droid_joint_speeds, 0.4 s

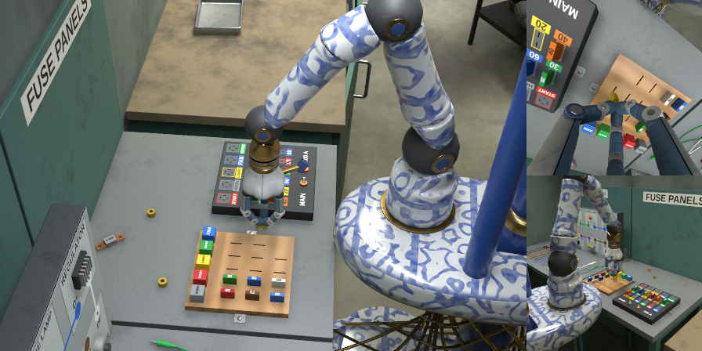R joints -29 15 -15 131 9 35 -90, 381 90 97, -1 2 -100, -12 99 2, 0, tips 0 -6 143, 4 7 144, -5 8 144. Torso joints 518. Base. Camera 181 1155 1212, 14 -72 -68, -98 -20 1

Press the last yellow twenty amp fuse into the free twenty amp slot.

[0.43, -0.03, -0.26, 0.08, 0.09, -0.01, -0.76, 0.84, 0.000, 0.005, -0.004, -0.001, 0.000, 0.002, 0.002, -0.001, -0.001, 0.000, 0.000, 0.000, 0.000]
